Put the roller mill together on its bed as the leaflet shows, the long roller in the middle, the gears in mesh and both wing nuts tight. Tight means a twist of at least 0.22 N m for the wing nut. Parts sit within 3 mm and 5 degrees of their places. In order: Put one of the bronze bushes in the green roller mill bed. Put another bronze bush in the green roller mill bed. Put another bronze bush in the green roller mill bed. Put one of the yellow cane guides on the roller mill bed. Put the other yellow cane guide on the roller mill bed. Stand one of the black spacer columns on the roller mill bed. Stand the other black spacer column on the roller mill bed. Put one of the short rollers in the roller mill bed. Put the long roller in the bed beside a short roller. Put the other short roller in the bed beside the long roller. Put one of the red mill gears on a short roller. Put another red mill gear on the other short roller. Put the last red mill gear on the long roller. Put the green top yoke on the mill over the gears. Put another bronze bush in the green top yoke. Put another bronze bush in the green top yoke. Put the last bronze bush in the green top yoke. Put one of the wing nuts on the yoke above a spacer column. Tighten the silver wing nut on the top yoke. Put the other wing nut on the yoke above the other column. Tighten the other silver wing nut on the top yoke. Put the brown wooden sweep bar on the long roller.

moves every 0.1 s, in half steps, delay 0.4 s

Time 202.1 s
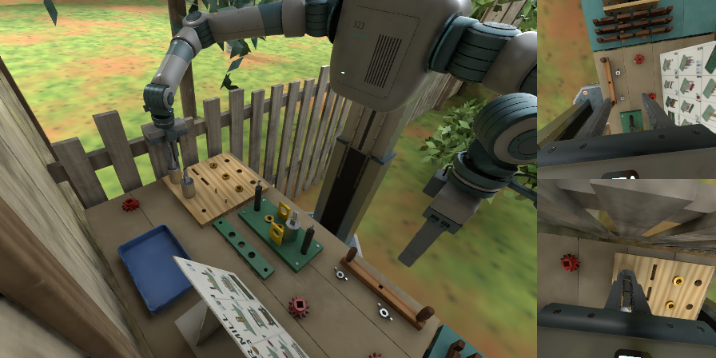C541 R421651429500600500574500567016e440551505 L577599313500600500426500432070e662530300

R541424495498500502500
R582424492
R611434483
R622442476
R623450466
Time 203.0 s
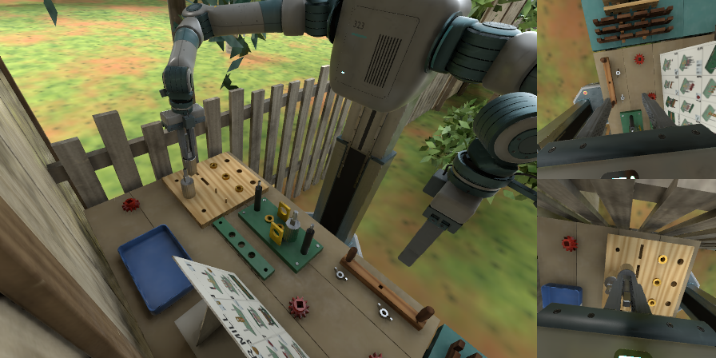C541 R441635425499600500574501567016e440546508 L578599313500600500426500432070e662530300

R614450439
R611450435
R609450432
R609452432e515490375
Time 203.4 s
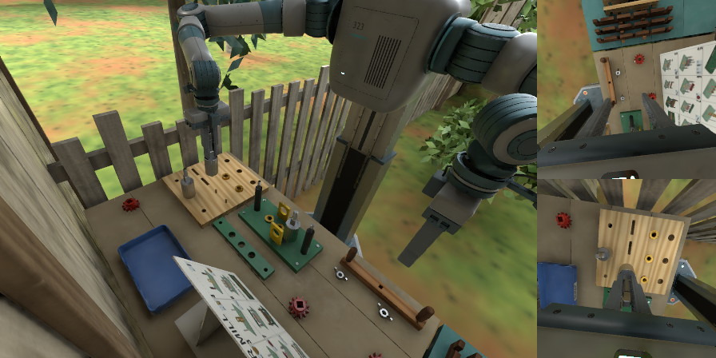C541 R465626415499600500574501567016e438544494 L577599313500600500426500432070e662530300

R607452430e521486372
R607450430e527484372
R607452432e535486373
R605452430e543486374
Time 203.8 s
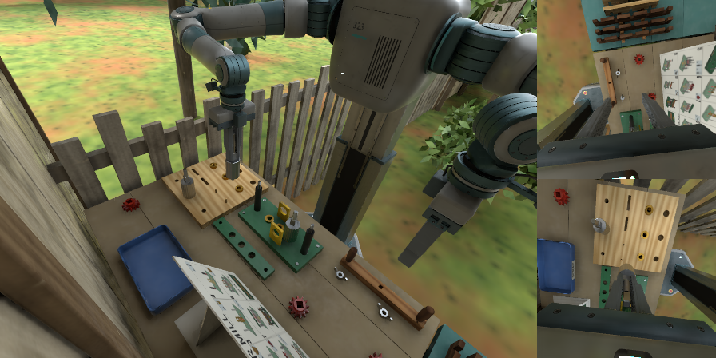C541 R484618402500600500574500567016e439544474 L577599313500600500426500432070e662530300

R603458432e549484379
R601482433e554498388
R591516442e556516402
R565554459e546542435
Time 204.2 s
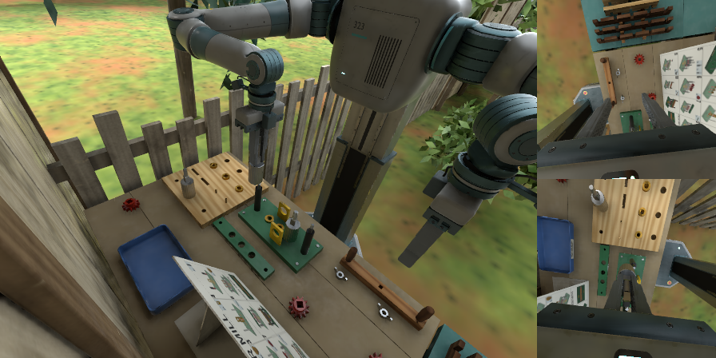C541 R503610389499600500574500567016e445541450 L578599313500600500426500432070e662530300

R539584478e532560468
R515598494e519568494
R504600502e514564504
R500592504
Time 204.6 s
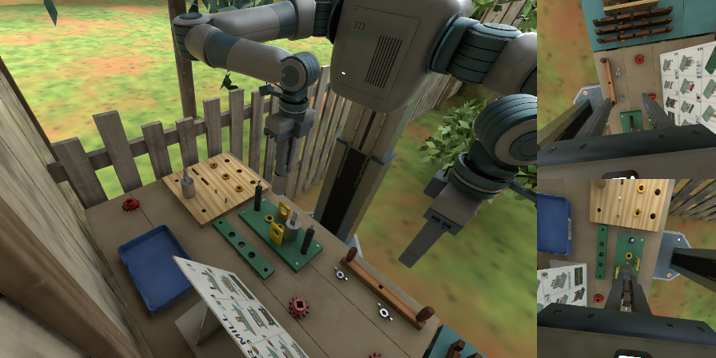C541 R519610378499600500574500567016e452541435 L578599313500600500426500432070e662530300

R500584504
R500572502
R500558504
R500532504
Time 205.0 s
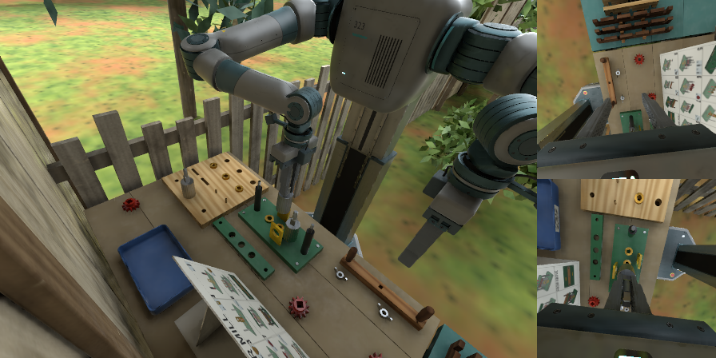C541 R522630376500600500574500567016e458555431 L577599313500600500426500432070e661530300

hold
R500498504
hold
hold
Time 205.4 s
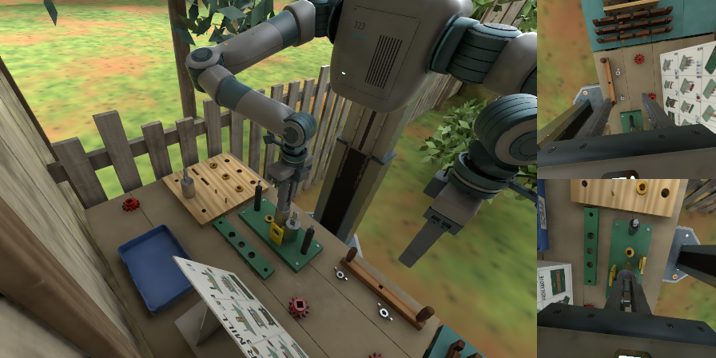C541 R522642376500600500574500567016e459562432 L578599313500600500426500432070e662530300

hold
hold
R500494504
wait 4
R502500504
R502504504
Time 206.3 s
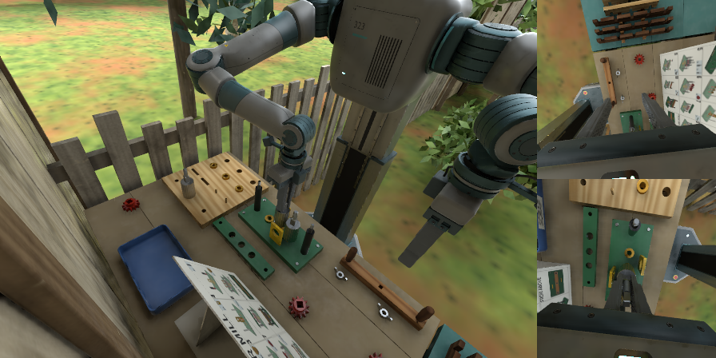C541 R522642376500600500574500567016e459562433 L578599313500600500426500432070e662530300

R502508504
R500508502
R500508502
R500508502
R500508504
R502508504
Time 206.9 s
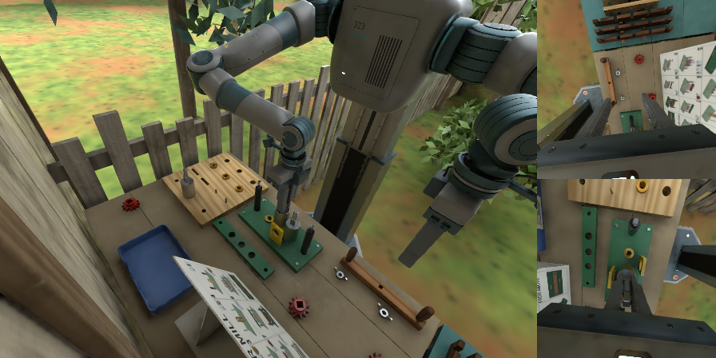C541 R522644377500600500574500567016e460563433 L578599313500600500426500432070e662530300

R502508504
R502508504
R500508502
R500506502
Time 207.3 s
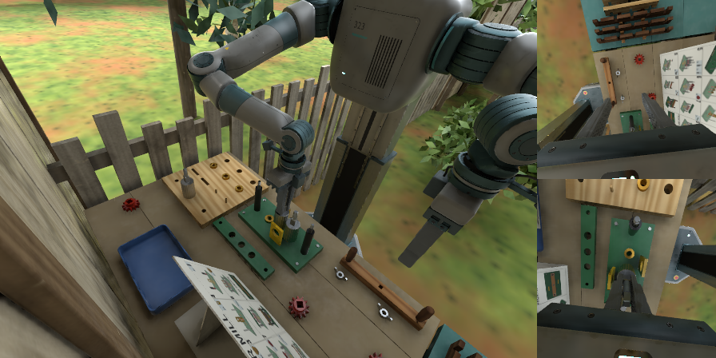C541 R522646376500600500574500567016e460565433 L578599313500600500426500432070e662530300

R500502502
hold
hold
R500498504500500500515
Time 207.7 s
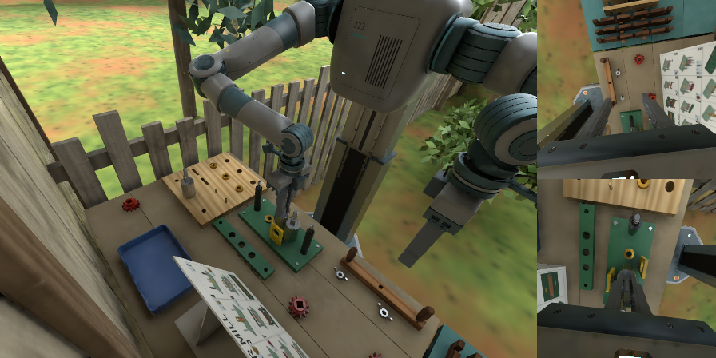C541 R522649376500600500574500567016e460566433 L578599313500600500426500432070e662530300

R500498504500500500514
hold
R500500502
R500490502
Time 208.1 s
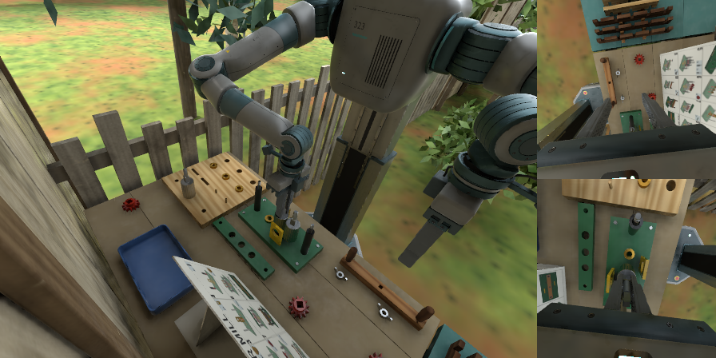C541 R522649376500600500574500567018e461567433 L578599313500600500426500432070e662530300

R500464502
R500430502
R502400504
R495386507500500500510
R478392514
